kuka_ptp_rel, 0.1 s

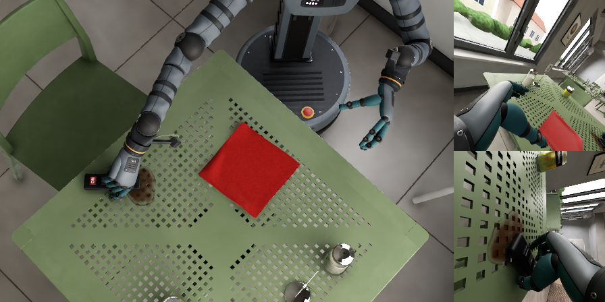R joints 63 47 -28 38 27 -51 -27, 573 -595 763, -3 -60 -80, 100 -5 0, 43, tips 14 8 124, 15 87 125, 6 43 73, -10 39 63, -22 40 58. L joints 26 26 -15 131 33 -67 86, 484 46 901, 35 -86 -37, -93 -35 -5, 96, tips 15 12 123, 21 -106 124, 4 -106 125, -13 -107 122, -28 -104 102. Torso joints 538. Camera 1123 -352 2541, -33 4 -94, 4 100 2

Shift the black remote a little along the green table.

R: PTP_REL {A1 0.06, A2 0.08, A3 0.00, A4 0.29, A5 -0.03, A6 -0.30, A7 0.07}
R: GRIP(34.5)
R: SET_thumb({thumb_x -0.5, thumb_y 7.6, thumb_z 0.0})
R: SET_index({index_x 0.4, index_y -6.8, index_z 0.0})
R: SET_ring({ring_x 0.3, ring_y 1.4, ring_z 0.4})
